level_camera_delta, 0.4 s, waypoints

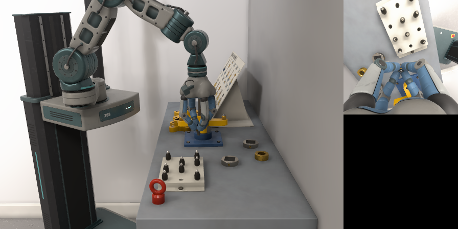R 70 358 1060, 0 100 -1, -34 1 94, 10, tips 0 -14 156, 15 0 156, 0 14 156, -14 0 157. Base. Camera 482, -1 29 96, 100 4 0

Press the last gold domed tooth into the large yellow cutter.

R519492586501462500490t500522486i465500475m500466475r535500474 B500500500
